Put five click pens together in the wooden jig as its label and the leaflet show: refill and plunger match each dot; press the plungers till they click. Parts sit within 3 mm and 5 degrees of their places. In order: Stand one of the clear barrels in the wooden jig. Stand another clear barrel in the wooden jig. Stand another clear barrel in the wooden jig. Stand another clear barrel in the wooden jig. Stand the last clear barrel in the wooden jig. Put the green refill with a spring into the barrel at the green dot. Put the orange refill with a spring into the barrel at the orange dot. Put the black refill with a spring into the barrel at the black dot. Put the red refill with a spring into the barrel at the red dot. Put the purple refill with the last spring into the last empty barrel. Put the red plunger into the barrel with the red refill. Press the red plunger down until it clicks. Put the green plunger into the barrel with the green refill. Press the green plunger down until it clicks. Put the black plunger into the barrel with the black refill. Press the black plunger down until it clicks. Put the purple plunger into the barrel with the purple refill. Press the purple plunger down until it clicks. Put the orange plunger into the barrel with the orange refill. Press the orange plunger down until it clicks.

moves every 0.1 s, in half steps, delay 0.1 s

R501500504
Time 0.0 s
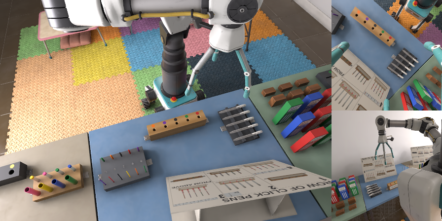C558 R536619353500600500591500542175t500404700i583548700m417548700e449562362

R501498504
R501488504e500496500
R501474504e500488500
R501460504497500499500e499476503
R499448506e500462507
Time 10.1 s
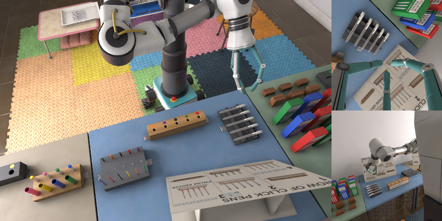C558 R566643363520584449529446421021t500483700i515509699m485509699e467596369

R486516515509516506500
R492510510
hold
hold
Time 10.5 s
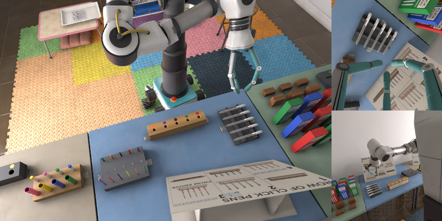C558 R563645365514586452525450417021t500483700i515509699m485509699e468597369

hold
R512524521
R526548541
R540576565e546536524
R549590575500500500500e558542531
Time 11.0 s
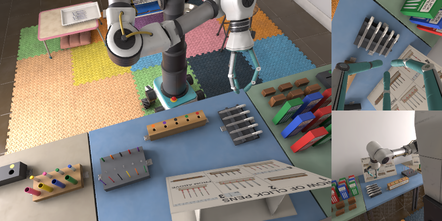C558 R566651370514587452525450417021t500483700i515509699m485509699e473601372

R554600582e562546537
R553604580e558550542
R548602562e547544540
R539600536e532534532
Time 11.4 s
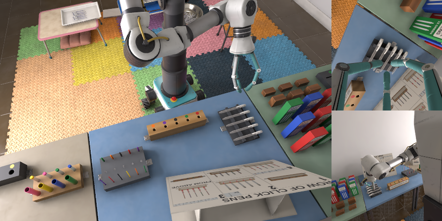C558 R575668382514587452525450417021t500483700i515509699m485509699e483609379

R529592504e514520520
R519582482e501512509
R510554479
R504528488
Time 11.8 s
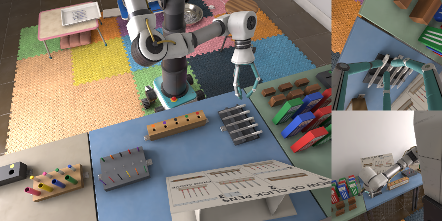C558 R579682381514587452525450417021t500483700i515509699m485509699e485613383

hold
hold
hold
R503516493
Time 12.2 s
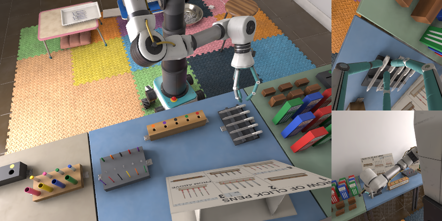C558 R579683381514587452525450417021t500483700i515509699m485509699e485613383

R507530485
R507536483
R508532487
R505526489
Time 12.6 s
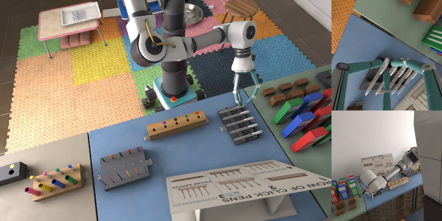C558 R580687378514587452525450417021t500483700i515509699m485509699e485614383

R503522491
R503516493
hold
hold
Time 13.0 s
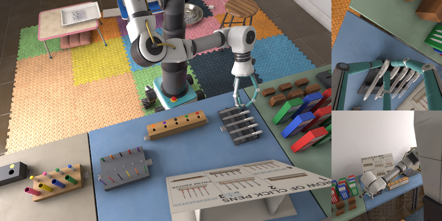C558 R580690377514587452525450417021t500483700i515509699m485509699e485615384

Rt500503500i498499500m502499500
Rt500505500i496498500m504498500
Rt500505500i496498500m504497500
Rt500505500i496498500m504497500
